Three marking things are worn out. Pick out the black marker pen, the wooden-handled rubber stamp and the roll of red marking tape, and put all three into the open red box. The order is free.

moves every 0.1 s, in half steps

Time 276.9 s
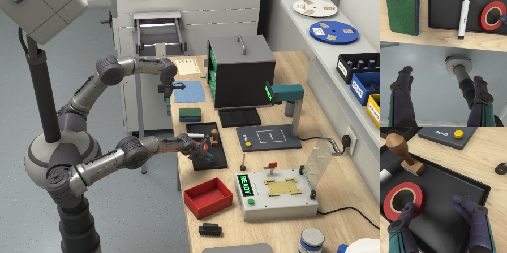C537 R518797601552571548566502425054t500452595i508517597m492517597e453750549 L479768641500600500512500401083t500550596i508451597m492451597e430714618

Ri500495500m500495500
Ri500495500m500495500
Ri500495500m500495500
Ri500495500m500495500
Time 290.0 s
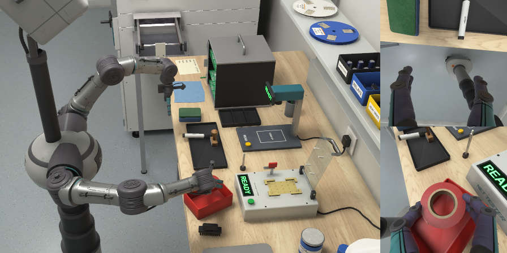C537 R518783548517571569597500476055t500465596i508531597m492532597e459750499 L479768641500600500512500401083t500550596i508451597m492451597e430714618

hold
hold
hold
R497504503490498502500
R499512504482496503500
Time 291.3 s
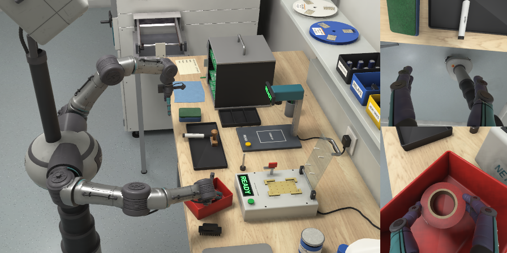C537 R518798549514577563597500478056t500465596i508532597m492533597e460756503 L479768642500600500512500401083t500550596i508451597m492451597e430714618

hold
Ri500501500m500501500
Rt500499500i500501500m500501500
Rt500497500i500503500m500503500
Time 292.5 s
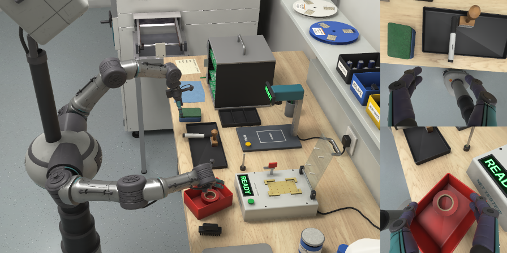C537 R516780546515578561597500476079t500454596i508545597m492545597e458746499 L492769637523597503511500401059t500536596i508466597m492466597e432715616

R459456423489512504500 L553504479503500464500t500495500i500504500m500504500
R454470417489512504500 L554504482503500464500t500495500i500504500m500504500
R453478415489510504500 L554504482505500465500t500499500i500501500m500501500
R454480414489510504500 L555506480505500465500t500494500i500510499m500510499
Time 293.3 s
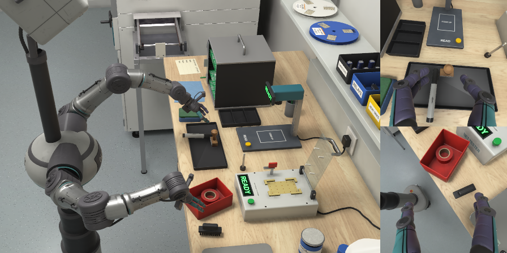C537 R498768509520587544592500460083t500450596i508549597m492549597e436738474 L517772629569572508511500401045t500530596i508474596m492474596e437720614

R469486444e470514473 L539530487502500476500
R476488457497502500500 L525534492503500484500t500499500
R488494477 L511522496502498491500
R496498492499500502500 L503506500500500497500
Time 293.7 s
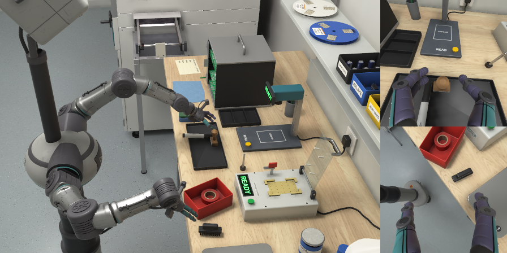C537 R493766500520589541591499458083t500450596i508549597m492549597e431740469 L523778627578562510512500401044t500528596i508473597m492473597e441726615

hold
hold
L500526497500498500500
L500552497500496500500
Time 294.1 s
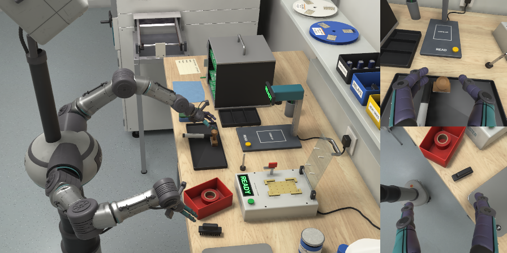C537 R492766499519589541591500458083t500450596i508549597m492549597e431740469 L523780627578561510512500401043t500527596i508473597m492473597e442727616

L500560500
L500558500
L500544500
L499528502t500498500i500502500m500502500
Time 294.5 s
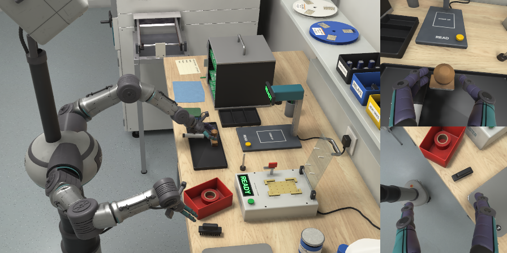C537 R493766499519589541591500458083t500450596i508549597m492549597e431740469 L524792626578562510513500401043t500527596i508473597m492473597e445733618

L499516502t500495500i500505500m500505500
L498506499
Lt500495500i500505500m500505500
L500500500t500495500i500505500m500505500
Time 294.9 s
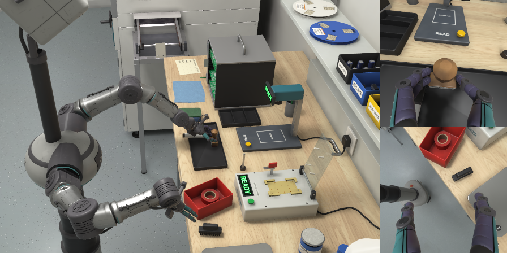C537 R493766499519589541591500458083t500450596i508549597m492549597e431740469 L523794626578562510513500401034t500523596i508478597m492478597e446734618

Lt500495500i500505500m500505500
Lt500495500i500505500m500505500
Lt500495500i500505500m500505500
Lt500495500i500505500m500505500
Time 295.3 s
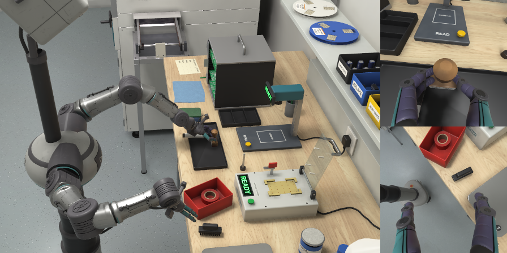C537 R493766499519589541591500458083t500450596i508549597m492549597e431740469 L524794626578562510513500401023t500517596i508483597m492483597e446734618

Lt500495500i500505500m500505500
Lt500495500i500505500m500505500
Lt500495500i500505500m500505500
Lt500495500i500505500m500505500
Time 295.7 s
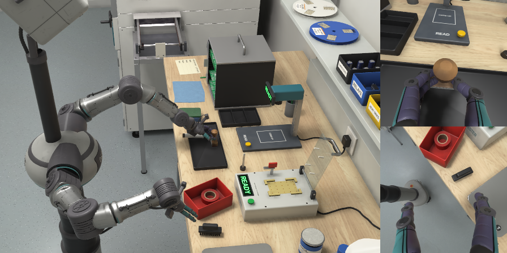C537 R493766499519589541591500458083t500450596i508549597m492549597e431740469 L524794626578562510513500401012t500511596i508489597m492489597e446734618

Lt500495500i500505500m500505500
Lt500500499i500505500m500503500
Lt500496498i500503499m500503499
Lt500491496i500506497m500506497
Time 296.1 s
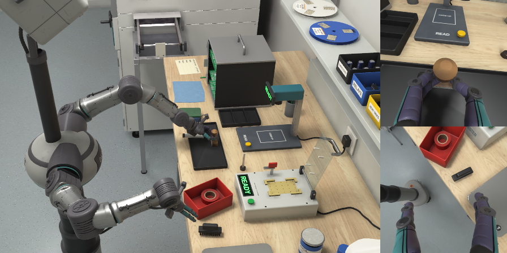C537 R493766499519589541591500458083t500450596i508549597m492549597e431740469 L524794626578562510513500401009t500511596i508491598m492491597e446734618

L500496500t500486493i500508495m500509495
L500476500m500509496
L498452499t500487494i500509496
L498430490500508500500t500489495m500510496
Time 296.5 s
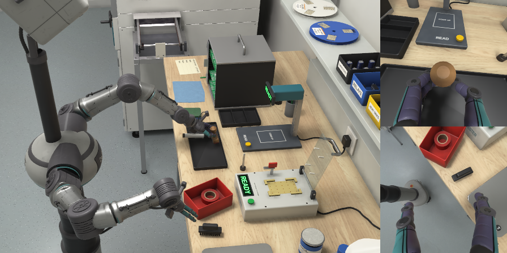C537 R493766499519589541591500458083t500450596i508549597m492549597e431740469 L524789626578562510513500401006t500508595i508492596m492491596e444731617

L496420476500516500500
L493434448498526499500
L491456423498534499500
L489476409500536500500
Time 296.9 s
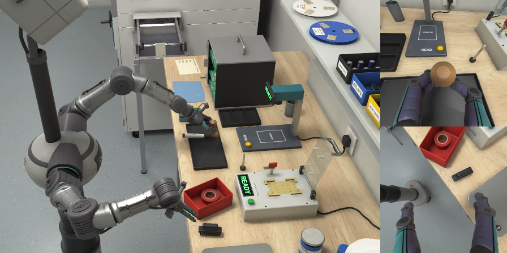C537 R493766499519589541591500458083t500450596i508549597m492549597e431740469 L522776615579561495495499400006t500508595i508492596m492491597e439723617

L490490404500536500500
L490496402498536499500
L489500403498536499500
L489500403498538499500
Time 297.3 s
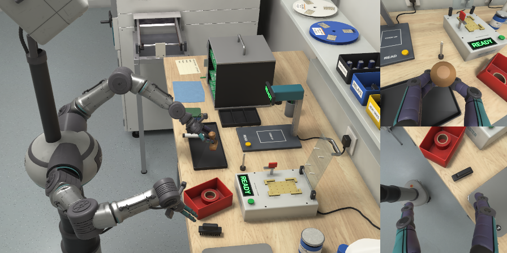C537 R493766499519589541591500458083t500450596i508549597m492549597e431740469 L520774594575561474468499405006t500508595i508492596m492491597e439723616

L490498402498538499500
L490498402498536499500
L490500402498536499500
L490500404498536499500
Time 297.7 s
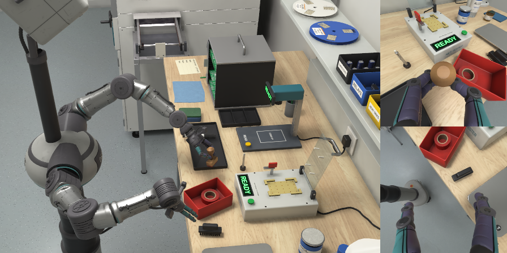C537 R493766499519589541591500458083t500450596i508549597m492549597e431740469 L518774571565560454443499418006t500508595i508492596m492491597e443728612

L490500404500536500500
L490500402499538502500
L490500402497536500500
L491502413498530499500
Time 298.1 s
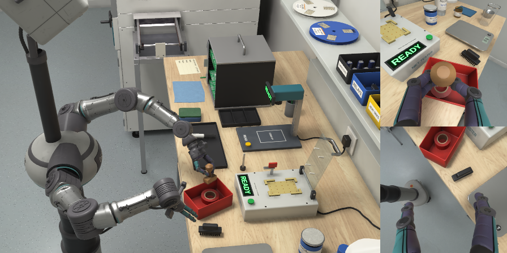C537 R493766499519589541591500458083t500450596i508549597m492549597e431740469 L516774549550560437422498437006t500508595i508492596m492491597e447736602

L492504424500522500500
L493514442500514500500
L495520462
L498514480
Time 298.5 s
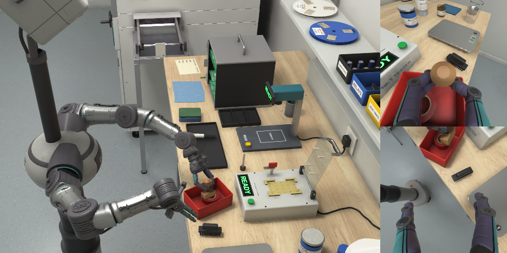C537 R493766499519589541591500458083t500450596i508549597m492549597e431740469 L514777536542560432416498446006t500508595i508492596m492491597e448746592

hold
hold
hold
hold
L496504505509500502500
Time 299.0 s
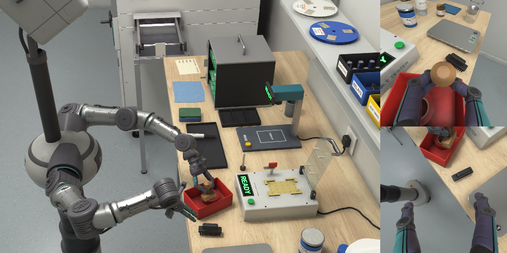C537 R493766499519589541591500458083t500450596i508549597m492549597e431740469 L514778536542560432416498446006t500508595i508492596m492491597e448747591

L495512506520500504500
L496532505
L497550500504498501500
L500554500
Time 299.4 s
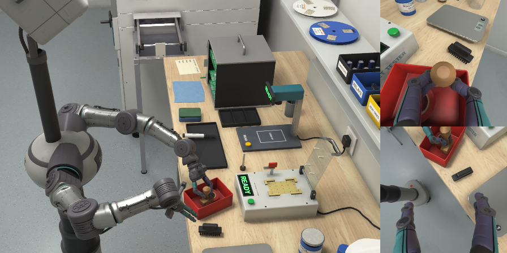C537 R493766499519589541591500458083t500450596i508549597m492549597e431740469 L514787536541566438416501446006t500508595i508492596m492491596e447749590

L500546500
L498534499
L497522500t500492497i500507498m500508497
L500512500t500497499i500502499m500503499
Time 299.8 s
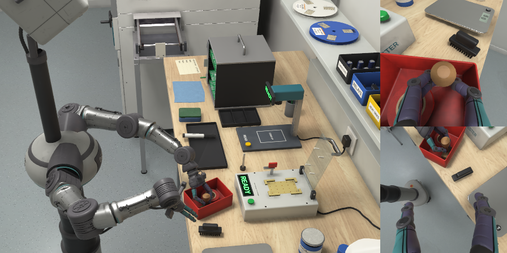C537 R493766499519589541591500458083t500450596i508549597m492549597e431740469 L513793536542566438416502446006t500509596i508492597m492491597e448753590

L500506500t500501500i500499500m500499500
hold
Li500499500m500499500
Lt500501500i500499500m500499500
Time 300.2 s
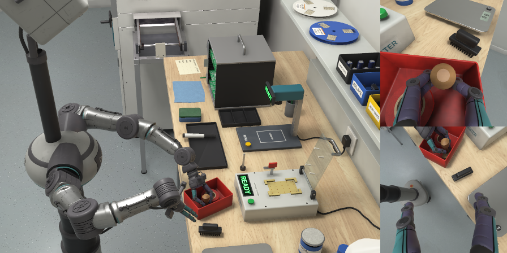C537 R493766499519589541591500458083t500450596i508549597m492549597e431740469 L514794536542566438416502446009t500510596i508490597m492490597e448754589

Lt500503500i500497500m500497500
Lt500505500i500495500m500495500
Lt500505500
hold
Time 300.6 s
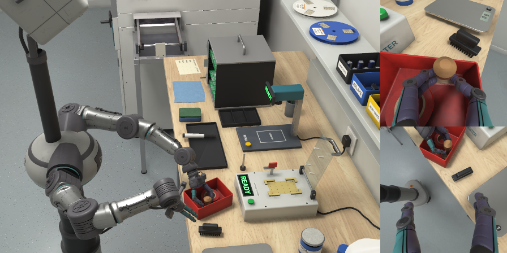C537 R493766499519589541591500458083t500450596i508549597m492549597e431740469 L514794536542566438416502446019t500515596i508486597m492485597e448754589

L500498500i500498500m500498500
L500494500t500505500i500495500m500495500
L499488502t500508500i500492500m500492500
L499482502
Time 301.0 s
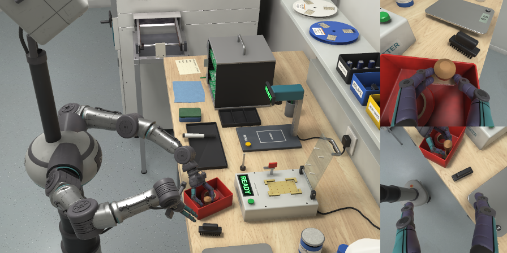C537 R493766499519589541591500458083t500450596i508549597m492549597e431740469 L514792536542566438416502445030t500521596i508480597m492480597e448753589

L499466502t500501500i500499500m500499500
L499444502t500501500i500498500m500498500
L501436521502496501500t500501500m500499500
L503442554502488501500
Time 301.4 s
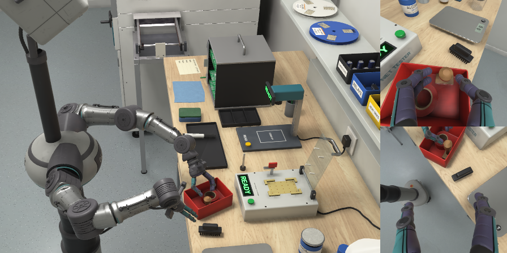C537 R493766499519589541591500458083t500450596i508549597m492549597e431740469 L514781540543567440418502444034t500523596i508478597m492478597e447746591

L501460581503478503500
L501482594505470504500
L503496598503466505500
L505500599503466505500
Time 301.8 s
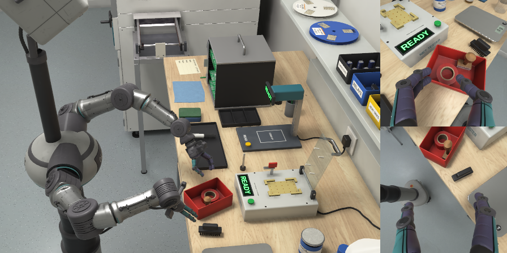C537 R493766499519589541591500458083t500450596i508549597m492549597e431740469 L514777560553570452432501426035t500523596i508477597m492477597e444731602

L503500601505464507500
L502500599505464507500
L503498598503464505500
L503498598503466505500
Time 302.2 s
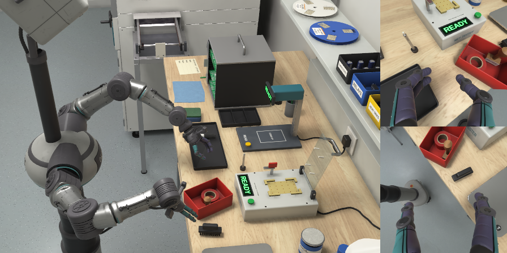C537 R493766499519589541591500458083t500450596i508549597m492549597e431740469 L515777583561573470455501411035t500523596i508477597m492477597e440724607

L505500599503466505500
L505500599502464507500
L503498598502464507500
L504500596502466507500
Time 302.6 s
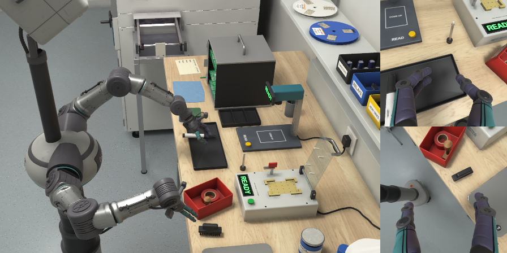C537 R493766499519589541591500458083t500450596i508549597m492549597e431740469 L516777605563577488480501402035t500523596i508477597m492477597e438721611

L506500597501466506500e504506521
L505500599501464506500e505508522
L504502593501468506500
L503506585501474506500
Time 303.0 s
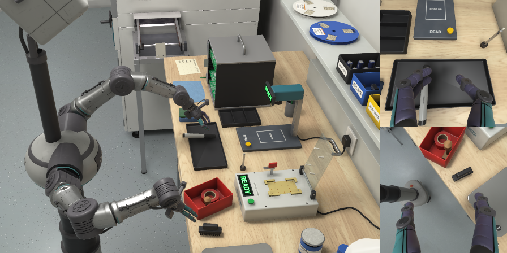C537 R493766499519589541591500458083t500450596i508549597m492549597e431740469 L517778626560580503504500400035t500523596i508477597m492477597e439723616

L503516569500482503500
L502526548500490503500
L501522527500496500500
L500512510500498500500
